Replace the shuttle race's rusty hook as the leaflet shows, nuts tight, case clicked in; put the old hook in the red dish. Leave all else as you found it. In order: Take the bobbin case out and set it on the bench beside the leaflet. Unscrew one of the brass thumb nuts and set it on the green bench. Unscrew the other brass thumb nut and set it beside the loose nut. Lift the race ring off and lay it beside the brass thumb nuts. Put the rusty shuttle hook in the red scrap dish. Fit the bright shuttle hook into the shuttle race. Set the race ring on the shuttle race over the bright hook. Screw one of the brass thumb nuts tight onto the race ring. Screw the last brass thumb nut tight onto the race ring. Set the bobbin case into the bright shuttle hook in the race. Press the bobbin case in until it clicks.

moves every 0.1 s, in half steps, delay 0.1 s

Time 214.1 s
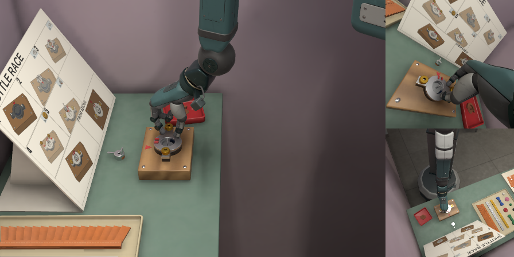C537 R478699516499600500409499542012t517530624i517570627m507544574e520560503

R467502543i499492498
R446500481500492500500i499498499
R454500433502482501500i500499500
R496498430502486501500
R534498460t514510500
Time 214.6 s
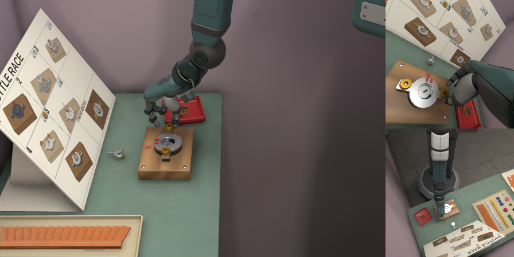C537 R472700515500600500408500539018t507521625i515564625m507544574e518561499

R555502517500510500500
R547500568499518502500t501502500
R503500572500514500500t499500500
R467502543
R445500483500492500500
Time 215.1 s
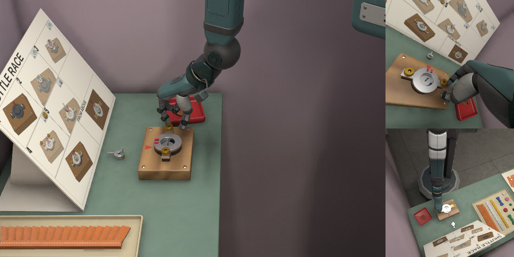C537 R477700523500600500411500545009t516530625i515565626m507544574e521561505

R454500433500484500500
R497498428500486500500
R536496456t518508501
R553500516500508500500
R545502569500518500500t502502500
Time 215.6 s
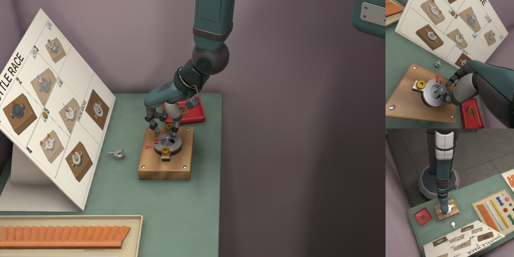C537 R476700512500600500408500538010t516529625i515564626m507544574e519560500

R504500575500516500500
R469502544498506499500t498500499
R446500481500492500500
R454500433500482500500t499499500
R497498428500486500500
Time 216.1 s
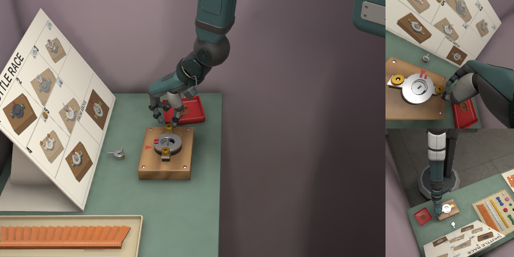C537 R472700520500600500409500542013t503526623i515564626m507544574e519562501

R533496457t517508501
R554502519500508500500t507506500
R546502570500518500500t501502500
R505500573500514500500
R467502543
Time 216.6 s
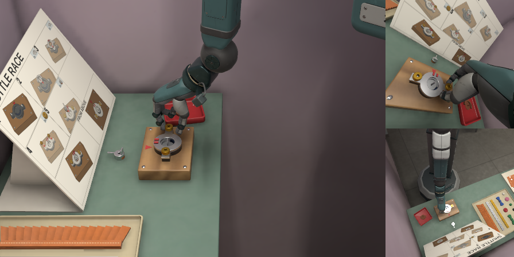C537 R480700521500600500411500545011t516530625i515567626m507544574e521561505

R446500481500492500500
R455500431500484500500
R497498428500486500500
R533496457t516508500
R553500516500508500500t514508499
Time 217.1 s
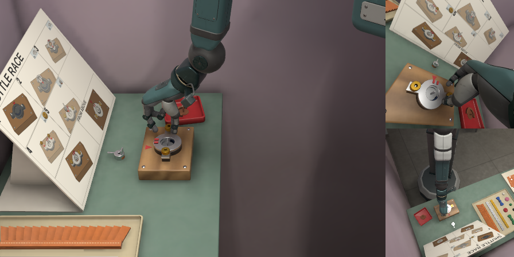C537 R473700513500600500407500538013t510526625i515564626m507544574e518560499

R547502568499518502500t503502500
R505502573499516502500t499500500
R469502544498506499500
R445498483501490498500
R453498432501482498500
